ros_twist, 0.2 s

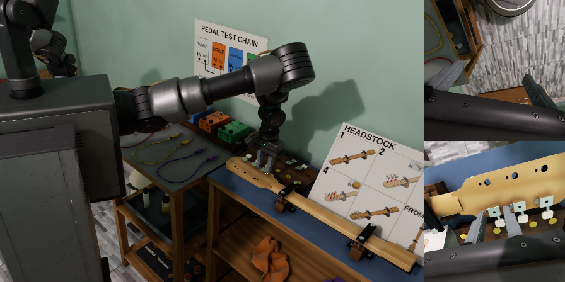R 145 -675 92, 0 0 -100, 90 44 0, 32. L 454 -52 211, 0 0 -100, 0 100 0, 110. Base. Camera -745 -138 829, 79 -30 -53, -33 -94 3

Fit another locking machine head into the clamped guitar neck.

right_twist: {linear: {x: 0.011, y: -0.106, z: 0.072}, angular: {x: 0.00, y: 0.00, z: 0.00}}
right_gripper: {position: 0.032}
left_twist: {linear: {x: 0.000, y: 0.000, z: 0.000}, angular: {x: 0.00, y: 0.00, z: 0.00}}
left_gripper: {position: 0.110}
cmd_vel: {linear: {x: 0.000, y: 0.000}, angular: {z: 0.00}}
